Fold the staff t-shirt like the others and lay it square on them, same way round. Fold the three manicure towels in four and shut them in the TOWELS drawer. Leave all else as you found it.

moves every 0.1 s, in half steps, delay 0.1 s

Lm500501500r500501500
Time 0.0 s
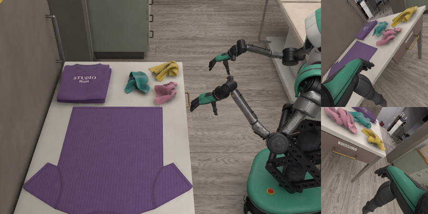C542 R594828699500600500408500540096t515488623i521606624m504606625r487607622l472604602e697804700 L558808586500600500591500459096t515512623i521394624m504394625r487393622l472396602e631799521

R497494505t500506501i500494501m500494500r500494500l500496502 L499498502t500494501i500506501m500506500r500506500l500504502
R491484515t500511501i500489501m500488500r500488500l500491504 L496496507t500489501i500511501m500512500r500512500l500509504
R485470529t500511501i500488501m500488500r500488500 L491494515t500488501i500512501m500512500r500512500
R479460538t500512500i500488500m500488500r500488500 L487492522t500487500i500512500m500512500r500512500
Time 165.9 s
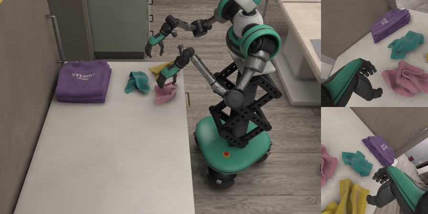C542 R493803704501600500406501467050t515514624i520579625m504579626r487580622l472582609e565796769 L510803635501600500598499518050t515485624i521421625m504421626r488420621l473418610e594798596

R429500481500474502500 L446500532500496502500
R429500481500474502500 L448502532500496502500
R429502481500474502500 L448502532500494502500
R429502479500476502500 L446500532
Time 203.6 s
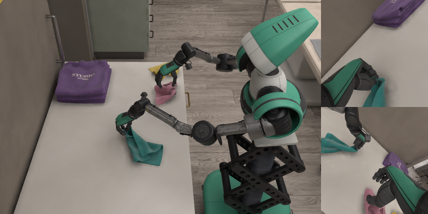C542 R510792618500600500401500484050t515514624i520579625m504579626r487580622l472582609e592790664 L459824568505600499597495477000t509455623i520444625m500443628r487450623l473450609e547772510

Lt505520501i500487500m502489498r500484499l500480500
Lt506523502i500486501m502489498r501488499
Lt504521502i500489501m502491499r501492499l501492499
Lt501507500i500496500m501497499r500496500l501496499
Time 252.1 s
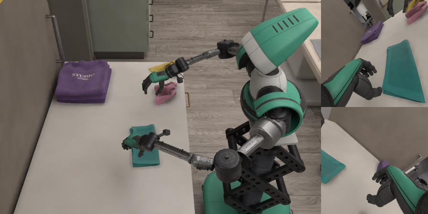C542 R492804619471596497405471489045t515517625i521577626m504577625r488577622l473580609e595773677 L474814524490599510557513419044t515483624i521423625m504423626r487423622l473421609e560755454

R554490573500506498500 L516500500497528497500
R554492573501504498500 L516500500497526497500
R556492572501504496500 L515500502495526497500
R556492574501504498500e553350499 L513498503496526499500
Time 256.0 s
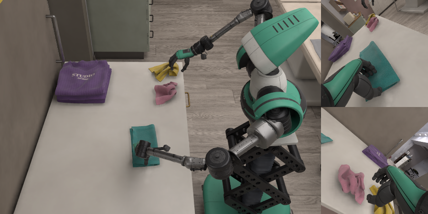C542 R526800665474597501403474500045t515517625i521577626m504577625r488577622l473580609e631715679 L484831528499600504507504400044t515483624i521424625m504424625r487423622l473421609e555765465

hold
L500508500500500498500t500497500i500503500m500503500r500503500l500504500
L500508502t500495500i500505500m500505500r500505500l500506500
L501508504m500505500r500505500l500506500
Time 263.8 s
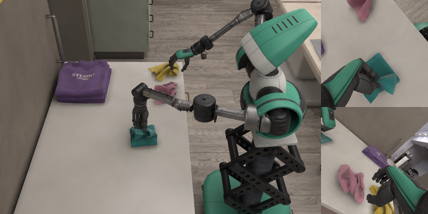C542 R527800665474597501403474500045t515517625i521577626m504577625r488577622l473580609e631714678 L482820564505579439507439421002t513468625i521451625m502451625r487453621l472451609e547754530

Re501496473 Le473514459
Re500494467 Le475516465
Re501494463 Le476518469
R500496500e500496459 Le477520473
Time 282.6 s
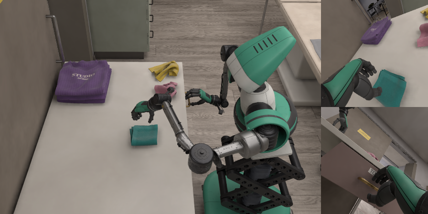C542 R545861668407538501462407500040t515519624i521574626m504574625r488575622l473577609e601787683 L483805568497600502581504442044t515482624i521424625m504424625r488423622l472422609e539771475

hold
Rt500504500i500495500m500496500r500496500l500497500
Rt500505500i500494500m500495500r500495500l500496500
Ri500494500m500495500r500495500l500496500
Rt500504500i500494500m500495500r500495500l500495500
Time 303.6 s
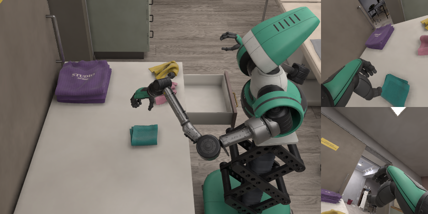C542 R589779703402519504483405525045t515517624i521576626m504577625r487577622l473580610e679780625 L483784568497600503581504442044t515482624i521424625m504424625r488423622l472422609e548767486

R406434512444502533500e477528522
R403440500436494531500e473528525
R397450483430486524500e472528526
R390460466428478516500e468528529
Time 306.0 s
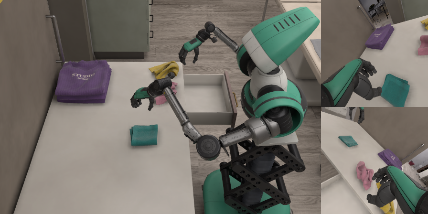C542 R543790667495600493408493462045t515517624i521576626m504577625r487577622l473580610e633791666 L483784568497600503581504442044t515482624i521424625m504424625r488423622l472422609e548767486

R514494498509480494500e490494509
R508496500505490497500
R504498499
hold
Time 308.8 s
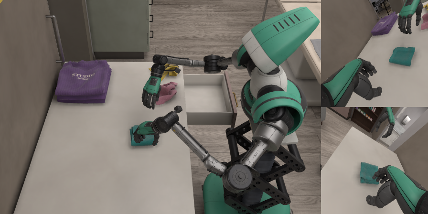C542 R493804594499600494465494407052t515513624i521580626m504581625r487581622l473583610e572785653 L489789515497600502581503442044t515482624i521424625m504424625r488423622l472422609e570769450

R457534428499480502500 L513514453
R459534430499482502500 L513514455
R469528442499484502500 L513512464
R477520460499488502500 L510508475
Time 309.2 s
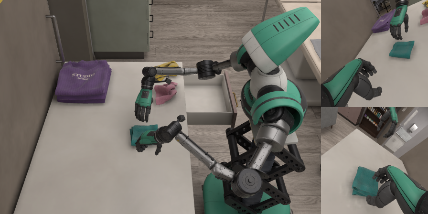C542 R484812579499600492478492403052t515513624i521580626m504581625r487581622l473583610e562784639 L491792505498600502581503442044t515482624i521424625m504424625r488423622l472422609e578768444

R489510480 L505504488
hold
hold
hold
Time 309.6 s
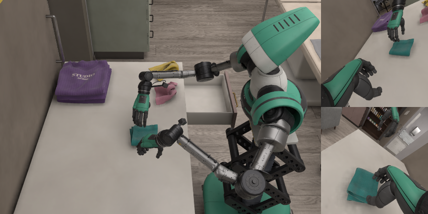C542 R482814575499600491482491402052t515513624i521580626m504581625r487581622l473583610e559783633 L492793503498600502581503442044t515482624i521424625m504424625r488423622l472422609e580767442

hold
hold
R500508498500498500500
R498518499500496500500
R497530497500494500500
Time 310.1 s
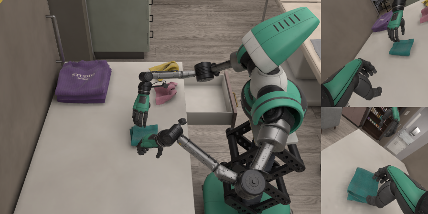C542 R482815575499600491483491402052t515513624i521580626m504581625r487581622l473583610e559783633 L492793503498600502581503442044t515482624i521424625m504424625r488423622l472422609e580767443

R499538494500494500500
R499542494500492500500
R499540494500492500500
R499532494500494500500
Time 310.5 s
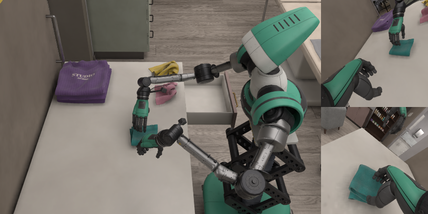C542 R481823574499600491488491401052t515513624i521580626m504581625r487581622l473583610e558784630 L492793503498600502581503442044t515482624i521424625m504424625r488423622l472422609e580767443

R499524496
R500512500500498502500
R500504500
hold
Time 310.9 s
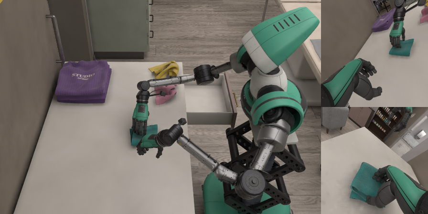C542 R481828573499600491491491401052t515513624i521580626m504581625r487581622l473583610e558784628 L492793503498600502581503442044t515482624i521424625m504424625r488423622l472422609e580767443

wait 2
R500502500
R500504500
R500506500
hold
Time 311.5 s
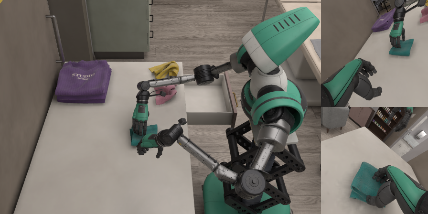C542 R480828573499600491491491401052t515513624i521580626m504580625r487581622l473583610e558784628 L492793503498600502581503442044t515482624i521424625m504424625r488423622l472422609e580767443

R502504500
R500504500
R500506500
Ri499500500
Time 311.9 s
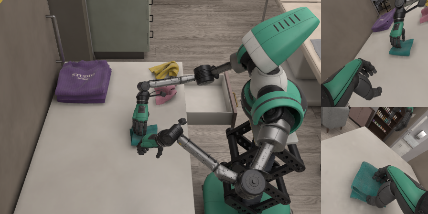C542 R480829573499600491491491401052t515513624i521580626m504580625r487581622l473583610e558784628 L492793503498600502581503442044t515482624i521424625m504424625r488423622l472422609e580767443

hold
R500506500t499500501
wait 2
Rt500502500i500497500m500498501r500497500l500499500
R500506498t500504500i500495500m500495501r500495500l500497500
R501506496m500495500r500495500
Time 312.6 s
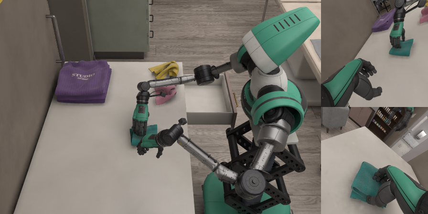C542 R480829573499600491491491401050t515514625i521579626m504579625r487580622l473582610e558784627 L492793503498600502581503442044t515482624i521424625m504424625r488423622l472422609e580767443

R501508496t500505500i500495500m500494500r500495500l500497500
R501508496i500494500m500494500r500494500l500497500
R499506496t500505500i500494500r500494500
R499506496t500505500i500494500m500494500r500494500l499497500
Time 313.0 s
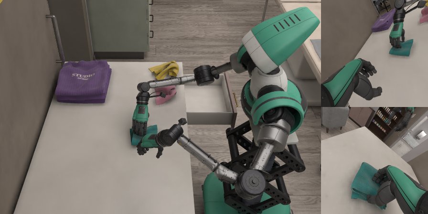C542 R480829572499600491491491401042t515516625i521573626m504573626r487573622l473578610e558784627 L492793503498600502581503442044t515482624i521424625m504424625r488423622l472422609e580767443

R499508496t500506500i500494500m500494500r500494500
R499508496t500507499i500493499m500494499r500494500l500497500
Rt500507499i500493499m500494499r500494500l500497500
R501506498t501507500i500493500m500494500r500494500l500496500
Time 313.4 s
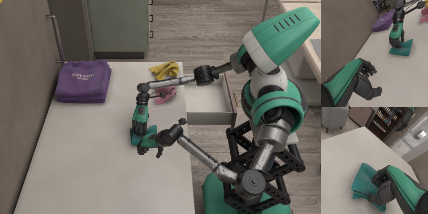C542 R480829571499600491491491401032t514520625i521567626m504567625r487566622l472575610e558784626 L492793503498600502581503442044t515482624i521424625m504424625r488423622l472422609e580767443

R501506496t501506500r500494499l500496500
R501508496t501507500i500494500m500495500r500493499l500496500
R499508496t501503499i500492499m500494499r500494500l500495500
R499508496i500491499m500494499r500495500l500495500
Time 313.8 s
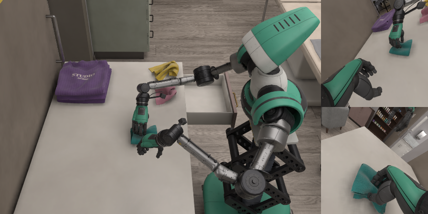C542 R480829570499600491491491401026t514521625i521563626m504563626r487559621l472570610e557784626 L492793503498600502581503442044t515482624i521424625m504424625r488423622l472422609e580767443

R501508496i500491499m500494499r500495500l500494500
R501508496i500491499m500494500r500494500l500494500
R499508496t501504500i500498499m500494500r500494500l500494499
R499506496m500494500r500494500l500493499
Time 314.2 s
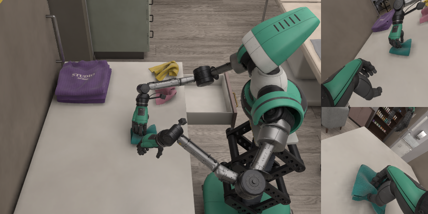C542 R480829569499600491491491401022t514519625i521556627m504557626r487552622l472562610e557784625 L492793503498600502581503442044t515482624i521424625m504424625r488423622l472422609e580767443

R501508498m500493499l500494500
R500508498m500493499l501495500
R500508498t501509499i500499500m500497499r501500499l501494500
Rt502525495i499491497m501494497l500494500
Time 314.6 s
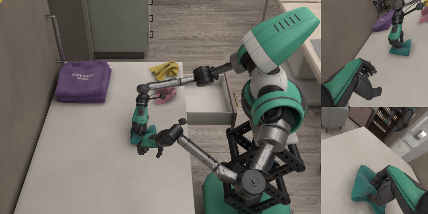C542 R480829568499600491491491401021t515518625i521556625m503553627r487548622l472555609e557784624 L492793503498600502581503442044t515482624i521424625m504424625r488423622l472422609e580767443

Rt504540487i499483493m501490494
Rt506546480i498478490m501486493r500499500l500497500
Ri498478490m501486493
Rt506541481m503486493
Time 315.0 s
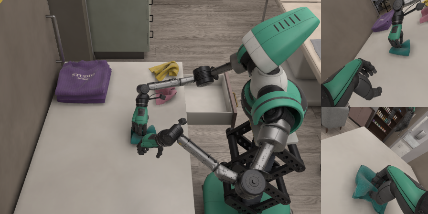C542 R480829568499600491491491401008t514528624i522552625m501551625r488549622l472549609e557784624 L492793503498600502581503442044t515482624i521424625m504424625r488423622l472422609e580767443

Rt507543480i497478489m504486493
Ri497477489m504485493
R498500500500500500500t507544479i497476489
R500498500i497475488m503484492
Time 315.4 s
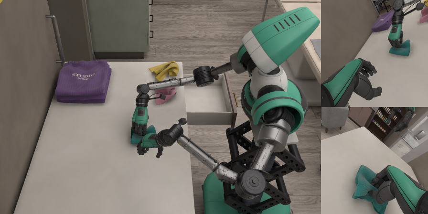C542 R480828568498600491491491401007t514529624i521551625m503551626r487549622l472549609e557784624 L492793503498600502581503442044t515482624i521424625m504424625r488423622l472422609e580767443

R500496502501500498500t507545479i497475488
R503484503t507545478i497475487
R500468502
R500458502t507546477
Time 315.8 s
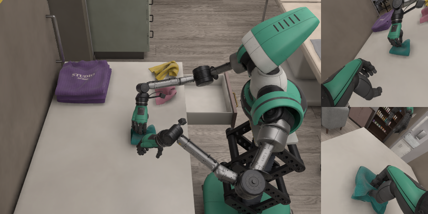C542 R480826568499600492491492401006t514529625i521551626m503551627r487550622l472549609e557783624 L492793503498600502581503442044t515482624i521424625m504424625r488423622l472422609e580767443

R500456500
R502456501
R503458505i497474486
R506458507
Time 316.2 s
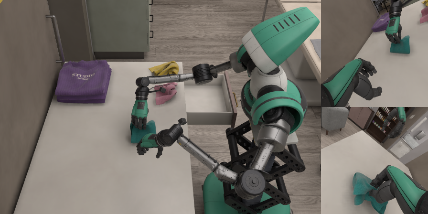C542 R480817568499600492491492401006t514530625i521551626m503551627r487550622l472549609e556781626 L492793503498600502581503442044t515482624i521424625m504424625r488423622l472422609e580767443

R509458510
R509462510
R508472508
R505484505
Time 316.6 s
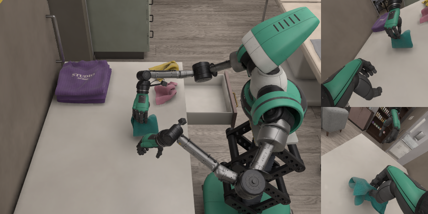C542 R482808570499600492491492401006t514530625i521551626m503551627r487550622l472549609e556780629 L492793503498600502581503442044t515482624i521424625m504424625r488423622l472422609e580767443

R502494501
hold
hold
hold
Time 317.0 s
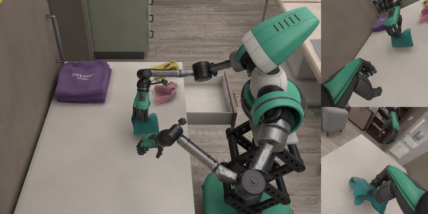C542 R482807571499600492491492401006t514530625i521551626m503551627r487550622l472549609e556780630 L492793503498600502581503442044t515482624i521424625m504424625r488423622l472422609e580767443

R515496511
R533492525
R554490540500502500500
R568488549
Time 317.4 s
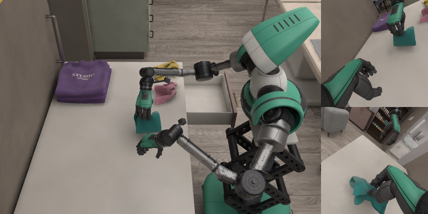C542 R487806574499600492491492401006t514530625i521551626m503551627r487550622l472549609e558782633 L492793503498600502581503442044t515482624i521424625m504424625r488423622l472422609e580767443

R574490553
R572492556501500498500
R570494556
R570496556
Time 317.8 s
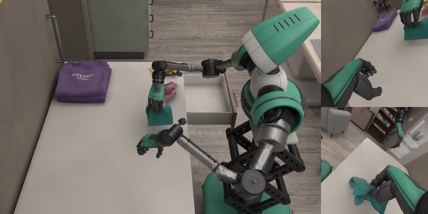C542 R503804585499600493490493401006t514529625i521551626m503551627r487550622l472549609e569787646 L492793503498600502581503442044t515482624i521424625m504424625r488423622l472422609e580767443

R571498558502500500500e564498564
R569498561
R568500563501500498500
R566502564501500498500
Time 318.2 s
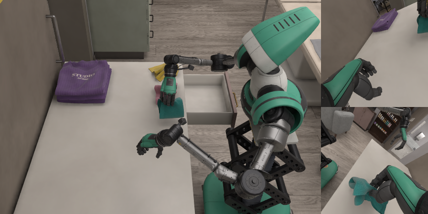C542 R518804597499600494490494401006t514529625i521551626m503551627r487550622l472549609e583788660 L492793503498600502581503442044t515482624i521424625m504424625r488423622l472422609e580767443

R563504567
R564506570504500499500
R564510574
R563512577503500497500
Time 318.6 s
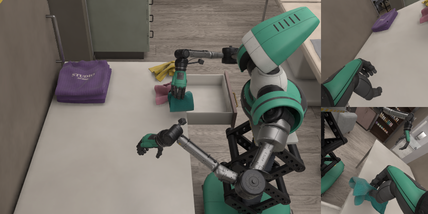C542 R531805611499600496490496401006t514529625i521551626m503551627r487550622l472549609e599783672 L492793503498600502581503442044t515482624i521424625m504424625r488423622l472422609e580767443

R563516577503502497500i497475487e591476524
R563520575e590498506
R564522572e586512490
R563524568503500497500e579520480
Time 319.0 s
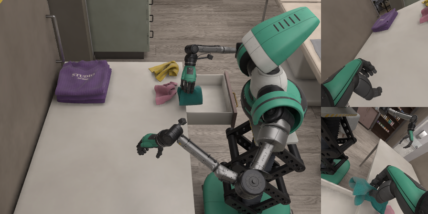C542 R545808626499600497490497401006t514530625i521551626m503551627r487550622l472549609e619779677 L492793503498600502581503442044t515482624i521424625m504424625r488423622l472422609e580767443

R562524563506500499500
R562526556506500499500
R562532548
R562538542505498497500
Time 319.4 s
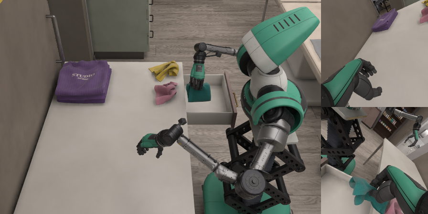C542 R557813639499600499491499400006t514530625i521551626m503551627r487550622l472549609e635783671 L492793503498600502581503442044t515482624i521424625m504424625r488423622l472422609e580767443

R565546535505496497500
R568556530506496499500
R568564524506496499500
R565566519506496499500
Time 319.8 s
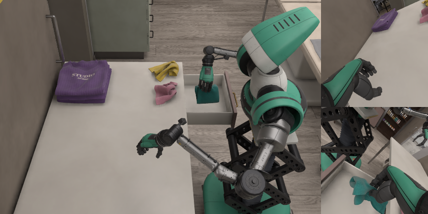C542 R571824646500600502493502400006t514530625i521551626m503551627r487550622l472549609e649785664 L492793503498600502581503442044t515482624i521424625m504424625r488423622l472422609e580767443

R553556513506496499500
R539542508
R521522503
hold
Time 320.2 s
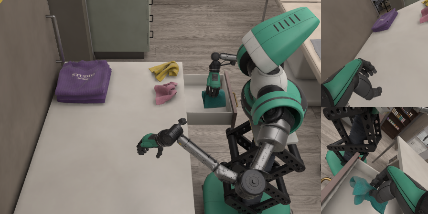C542 R581835648500600504495504400006t514530625i521551626m503551627r487550622l472549609e659784657 L492793503498600502581503442044t515482624i521424625m504424625r488423622l472422609e580767443

hold
hold
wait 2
R501506496502500500500
R501512489
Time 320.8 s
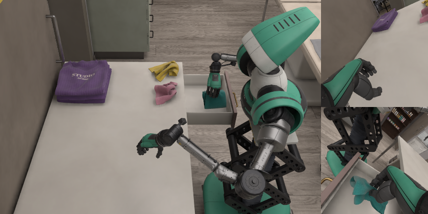C542 R581835648500600505495505400006t514530625i521551626m503551627r487550622l472549609e660783656 L492793503498600502581503442044t515482624i521424625m504424625r488423622l472422609e580767443

R502520485504498499500
R502526485506498500500
R503528487
R503528489504500501500
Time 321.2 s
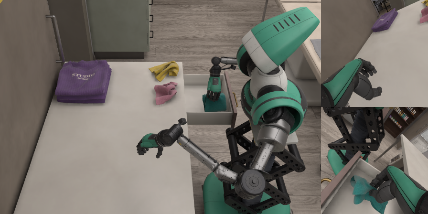C542 R582840645500600508496508400006t514530625i521551626m503551627r487550622l472549609e660784655 L492793503498600502581503442044t515482624i521424625m504424625r488423622l472422609e580767443

R502528493506500500500
R503528495
R502528500506500499500
R501528504508500500500
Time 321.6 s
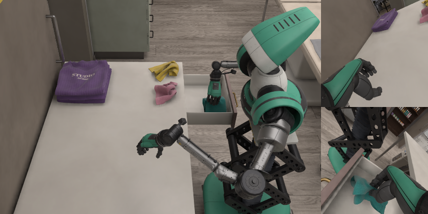C542 R582846644501599511496511401006t514530625i521551626m503551627r487550622l472549609e661784654 L492793503498600502581503442044t515482624i521424625m504424625r488423622l472422609e580767443

R499526511508500500500
R502526514506500500500
R500526516506500500500
R502526514
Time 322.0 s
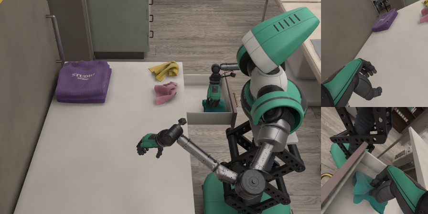C542 R582852647501599516496516401006t514530625i521551626m503551627r487550622l472549609e660785655 L492793503498600502581503442044t515482624i521424625m504424625r488423622l472422609e580767443

R501522510504500499500
R500516506
hold
R500502502
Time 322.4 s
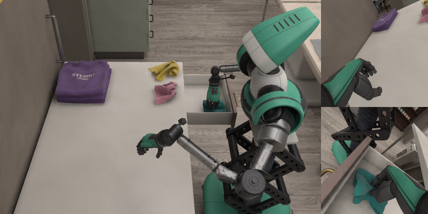C542 R582857649501598518496518402006t514530625i521551626m503551627r487549622l472549609e659786655 L492793503498600502581503442044t515482624i521424625m504424625r488423622l472422609e580767443

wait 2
Rt506545478
R500498502t505539482i498480490m502489493r500502500l499504501
R501498504t503517495i500501499m500508499r499512501l497516502
R501498506t501490500i500524501m500521499r499528500l499529501
R500498506t501479500i500529499m499528498r500529499l501529499
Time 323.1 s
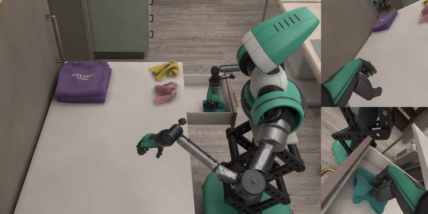C542 R582857650501598518496518402007t514531625i521553626m505554627r487554623l471554610e659786655 L492793503498600502581503442044t515482624i521424625m504424625r488423622l472422609e580767443

R500498506t501475500i499526498m500525498r501521498
R500498506t500485499i500514498m500513499r501509499l502509498
R501498506t500497500i500504500m500503500
R501498506i500499500
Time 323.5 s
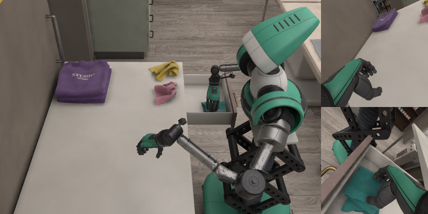C542 R582856651501598518496518402059t515510624i521583625m504584625r487583622l472583609e659785655 L492793503498600502581503442044t515482624i521424625m504424625r488423622l472422609e580767443

R501498506
R500498506t500501500i500499500
R500500506
R500500506
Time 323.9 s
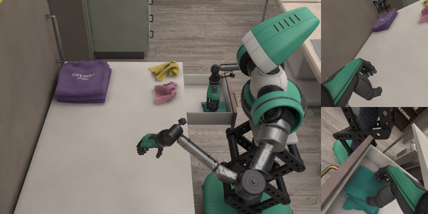C542 R582856652501598518496518402057t515511625i521582625m504583625r487583622l472585609e659785656 L492793503498600502581503442044t515482624i521424625m504424625r488423622l472422609e580767443

R501498506
R501498506
R501498506
R500498506
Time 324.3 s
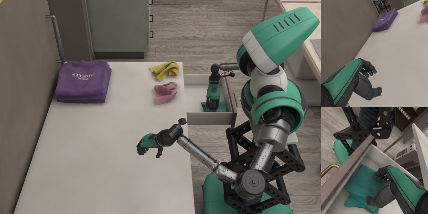C542 R582856653501598518496518402056t515511625i521582625m504582625r487583622l472585609e659785656 L492793503498600502581503442044t515482624i521424625m504424625r488423622l472422609e580767443

R500498506
R500498506
R501498506
R501498506
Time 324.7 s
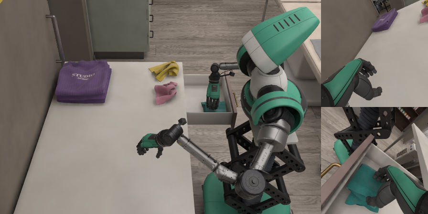C542 R582856655501598518496518402056t515511625i521582625m504582625r487583622l472585609e659785656 L492793503498600502581503442044t515482624i521424625m504424625r488423622l472422609e580767443

hold
hold
hold
R499484502496500501500
